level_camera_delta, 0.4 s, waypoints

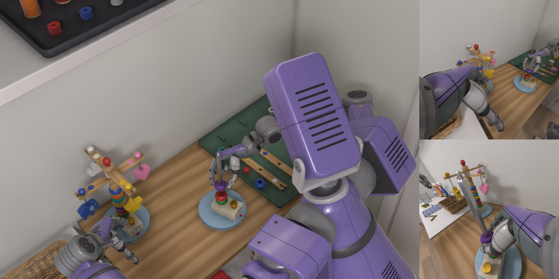R -40 1208 961, -29 68 -67, -91 2 41, 21, tips 15 21 124, 15 69 125, 7 45 63, -10 42 56. L -269 1077 684, 47 87 17, 35 0 -94, 96, tips 15 12 123, 21 -106 124, 4 -106 125, -13 -107 122. Base. Camera 1344, -4 72 69, 100 6 0

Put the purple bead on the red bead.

R500531500500500500485t501513498i502488497m500500500r500500501 L500500500 B500500500
